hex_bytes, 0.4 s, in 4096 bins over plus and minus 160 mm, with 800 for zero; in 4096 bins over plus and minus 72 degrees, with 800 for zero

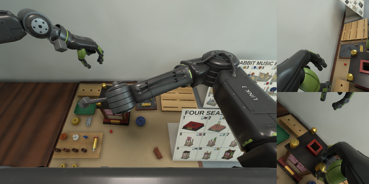R -77 454 261, -1 100 0, -16 -1 99, 18, tips 15 28 124, 24 61 125, 6 61 125, -10 43 56, -22 42 51. L -194 358 405, 2 100 1, -77 2 -64, 37, tips 15 -21 124, 24 -73 126, 6 -72 125, -10 -41 66, -21 -39 60. Base. Head 0 55. Camera 680, 0 82 57, 100 0 0

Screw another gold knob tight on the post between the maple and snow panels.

7FF802823800800800F8E8008008008008008008008008008008008008008008008008008008008008009E5800800800800800800800800800800800800800800800800800800800800
